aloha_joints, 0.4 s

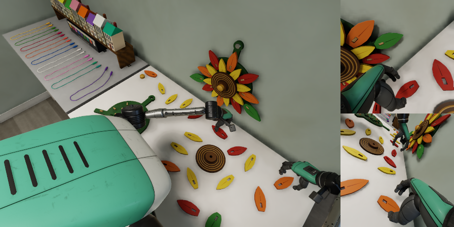R joints 79 47 -59 50 105 -79 -71, 622 -343 62, -1 1 -100, 37 93 0, 53, tips 15 12 125, 24 80 126, 6 80 125, -10 41 66, -21 39 59. L joints 71 16 -60 80 31 -78 45, 639 12 63, 0 1 -100, -99 11 0, 53, tips 15 -13 125, 24 -81 126, 6 -81 125, -10 -40 67, -22 -39 60. Torso joints 205. Base. Camera 88 -185 855, 43 43 -79, 71 -71 0
[1.243, 0.273, -1.039, 1.388, 0.545, -1.365, 0.790, 0.55, 0.015, -0.013, 0.125, 0.024, -0.081, 0.126, 0.006, -0.081, 0.125, -0.010, -0.040, 0.067, -0.022, -0.039, 0.060, 1.380, 0.812, -1.038, 0.876, 1.825, -1.384, -1.242, 0.55, 0.015, 0.012, 0.125, 0.024, 0.080, 0.126, 0.006, 0.080, 0.125, -0.010, 0.041, 0.066, -0.021, 0.039, 0.059, 0.205, 0.000, 0.000, 0.000]

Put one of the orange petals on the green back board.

[1.234, 0.270, -1.043, 1.380, 0.535, -1.350, 0.794, 0.55, 0.015, -0.013, 0.125, 0.024, -0.080, 0.126, 0.006, -0.081, 0.125, -0.010, -0.040, 0.067, -0.021, -0.039, 0.060, 1.374, 0.802, -1.038, 0.859, 1.824, -1.378, -1.254, 0.55, 0.015, 0.012, 0.125, 0.024, 0.080, 0.126, 0.006, 0.080, 0.125, -0.010, 0.041, 0.066, -0.022, 0.039, 0.060, 0.204, 0.000, 0.000, 0.000]
